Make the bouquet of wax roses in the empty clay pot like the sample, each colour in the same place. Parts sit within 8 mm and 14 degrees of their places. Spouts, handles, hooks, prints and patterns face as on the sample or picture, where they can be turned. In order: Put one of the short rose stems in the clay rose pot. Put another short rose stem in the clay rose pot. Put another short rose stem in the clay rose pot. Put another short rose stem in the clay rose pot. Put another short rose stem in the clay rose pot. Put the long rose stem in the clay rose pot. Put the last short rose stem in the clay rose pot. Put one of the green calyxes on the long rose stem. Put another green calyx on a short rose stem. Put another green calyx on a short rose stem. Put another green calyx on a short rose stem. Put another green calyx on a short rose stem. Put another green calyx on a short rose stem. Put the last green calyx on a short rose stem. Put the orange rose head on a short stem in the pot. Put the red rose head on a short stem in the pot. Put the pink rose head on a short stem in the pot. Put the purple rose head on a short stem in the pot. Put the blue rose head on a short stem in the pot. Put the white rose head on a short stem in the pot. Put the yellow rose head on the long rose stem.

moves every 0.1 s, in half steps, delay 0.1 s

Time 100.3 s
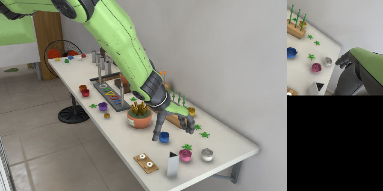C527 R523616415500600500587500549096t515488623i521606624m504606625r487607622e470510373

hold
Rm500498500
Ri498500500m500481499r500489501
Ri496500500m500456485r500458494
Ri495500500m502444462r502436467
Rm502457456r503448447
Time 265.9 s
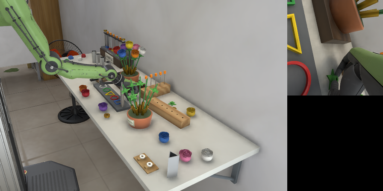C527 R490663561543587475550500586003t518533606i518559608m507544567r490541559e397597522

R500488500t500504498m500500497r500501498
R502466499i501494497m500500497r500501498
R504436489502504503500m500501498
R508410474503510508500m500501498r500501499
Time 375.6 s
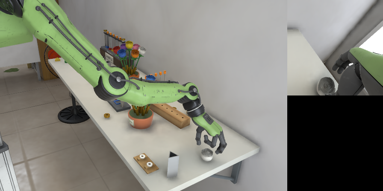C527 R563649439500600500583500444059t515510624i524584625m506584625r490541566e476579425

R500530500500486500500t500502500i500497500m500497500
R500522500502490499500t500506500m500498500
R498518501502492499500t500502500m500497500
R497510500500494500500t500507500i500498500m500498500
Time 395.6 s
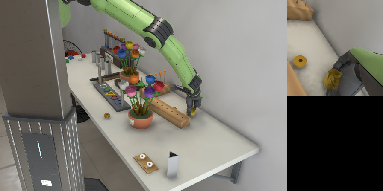C527 R562658521500600500546500589035t515522624i524572625m506572625r490540562e513552479

Rr500500497
Rt502528492r500501497
R500498500500498500500
R500488500500488500500
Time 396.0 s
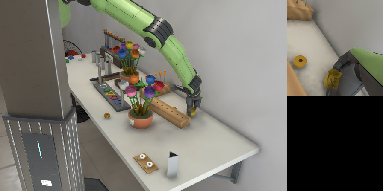C527 R562658521500600500545500589035t515522624i524572625m506571625r490541558e513552479

R499478506499476498500r500501498
R492474529498468494500
R483476556494464489500
R472486585491472479500
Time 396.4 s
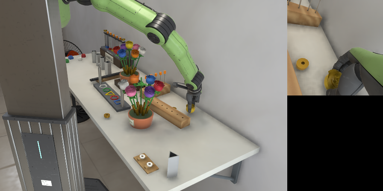C527 R560653527504600499525500597035t515522624i524572625m506571625r490542556e517547482

R462496601488484471500
R459490600487492464500
R460480589486496463500
R462468578486498463500
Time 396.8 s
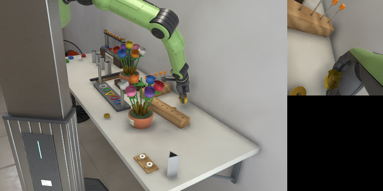C527 R553650547529595490517505598035t515522624i524572625m506571625r490542556e519546486

R460456572487500464500
R460442569487504464500
R456432567489508466500
R452422565491510472500
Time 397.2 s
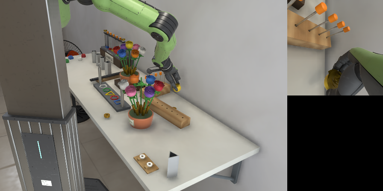C527 R546640560550585482521508598035t515522624i524572625m506571625r490542556e518549487

R451414564493510478500
R448410563496510482500
R446410565500510490500
R446410560504510495500
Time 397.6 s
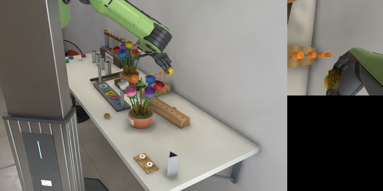C527 R534619576561575475530508595035t515522624i524572625m506571625r490542556e513564494

R443408554504508499500
R446412542504504499500
R452420527503502500500
R463438511500502500500
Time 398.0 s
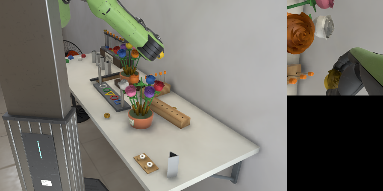C527 R522600585560576475533505594035t515522624i524572625m506571625r490542556e507574505

R474456500497502500500
R486478495
hold
R502500499
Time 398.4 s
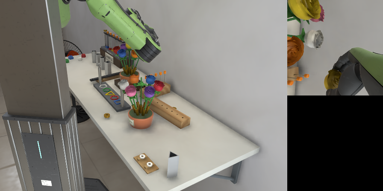C527 R518595585560576474534506594035t515522624i524572625m506571625r490542556e506576509

hold
B499500499
B494500493
B484500482
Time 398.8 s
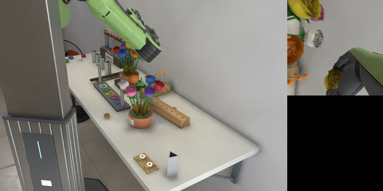C527 R519595584560575473534506594035t515522624i524572625m506571625r490542556e506576508

B471501468
R499496488 B460502455
R499496486 B450502445
B443503439
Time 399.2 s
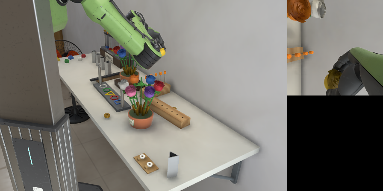C527 R525595557557575467545506589035t515522624i524572625m506571625r490542556e504576488

R498498497500500500500 B438504432
B435504427
B435504427
B437504429
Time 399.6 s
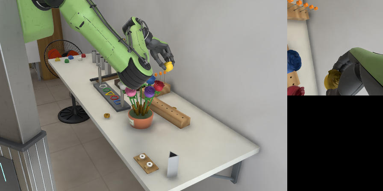C527 R527595504549575456562506578035t515522624i524572625m506571625r490542556e493576441

B440504433
B446503440
B454503450
B464502461
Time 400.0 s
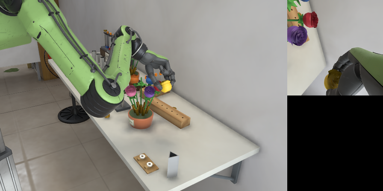C527 R518595449538575447577506563035t515522624i524572625m506571625r490542556e469576391

R502500506 B476501474
R503500508 B488501488
R506502511
hold
